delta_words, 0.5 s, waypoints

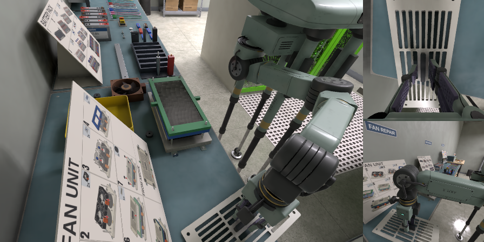R 209 481 166, 0 100 0, -55 0 83, 27. Base. Camera 513, 7 70 71, 100 -9 0

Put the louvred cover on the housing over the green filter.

R down 6 B499500500
